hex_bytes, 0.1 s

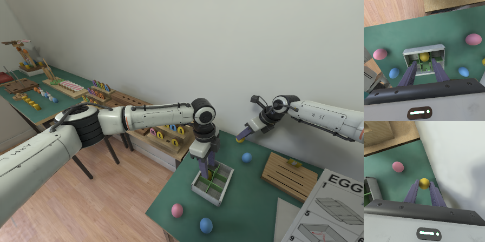R 296 496 474, -19 93 33, 86 0 50, 35. L 102 484 289, 18 98 -10, 53 -1 85, 50. Base. Camera 568, 0 65 76, 100 0 0

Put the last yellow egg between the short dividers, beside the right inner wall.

7D173278C8267EE78FBD779F7617838098407FE9B4800800800
